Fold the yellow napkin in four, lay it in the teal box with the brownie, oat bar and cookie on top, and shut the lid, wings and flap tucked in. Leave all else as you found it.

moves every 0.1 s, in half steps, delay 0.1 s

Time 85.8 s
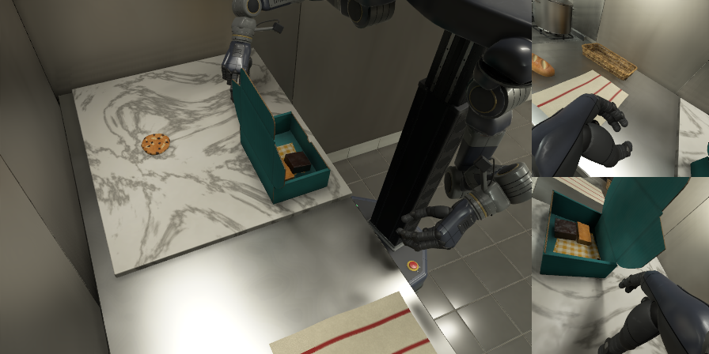C551 R481721512499600493474493404096t515491624i524602625m506602625r490540566l479539560e543679591 L577704376424556534536491593023t515472624i524434625m506434625r490459566l478461560e637734432

R408514454503516500500e419492451
R412514445503516500500e420492444
R414514439501516501500e424492437
R417512436501516501500
R419512435501518501500
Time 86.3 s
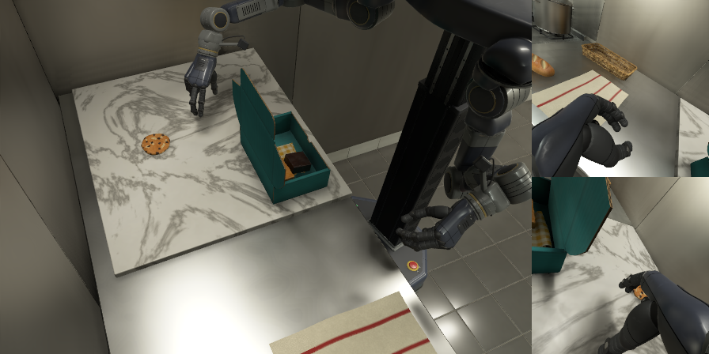C551 R455726500500600496460496409096t515491624i524602625m506602625r490540566l479539560e521677578 L577704376424556534536491593023t515472624i524434625m506434625r490459566l478461560e637734432

R419514435501520501500e438490420
R419514435501520501500
R417512436501522501500
R417512442501524501500
R424514449501522501500
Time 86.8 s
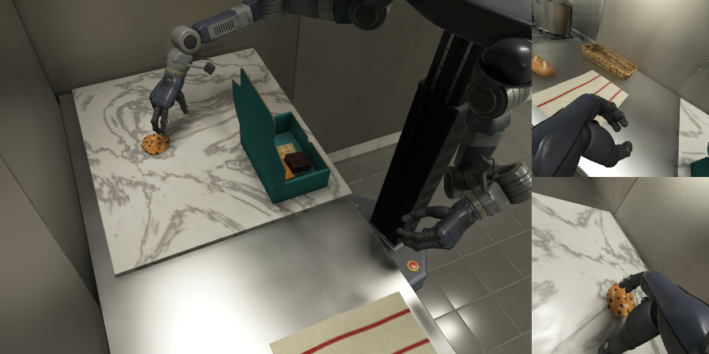C551 R429730481500600498442498419096t515491624i524602625m506602625r490540566l479539560e503675549 L577704376424556534536491593023t515472624i524434625m506434625r490459566l478461560e637734432

R452524467501514501500
R481532485500506503500
R497522497
R503506500
hold
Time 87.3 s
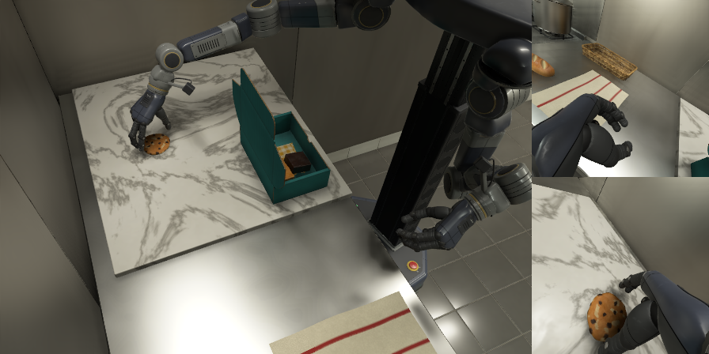C551 R419737476499600498435498424096t515491624i524602625m506602625r490540566l479539560e501677538 L577704376424556534536491593023t515472624i524434625m506434625r490459566l478461560e637734432

hold
hold
hold
hold
R504496499e497490497
Re497492497
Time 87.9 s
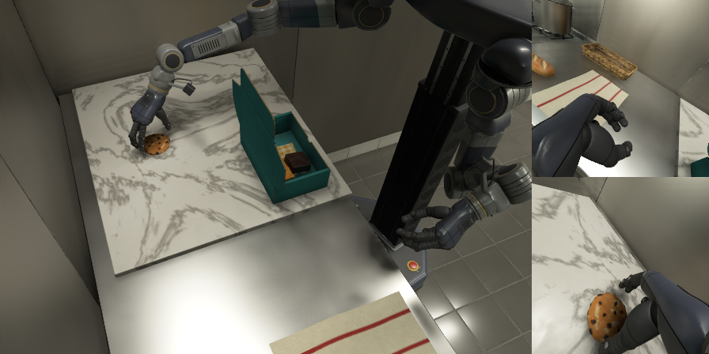C551 R419737475499600498435498424096t515491624i524602625m506602625r490540566l479539560e501676538 L577704376424556534536491593023t515472624i524434625m506434625r490459566l478461560e637734432

hold
hold
hold
R503516500
R503530500
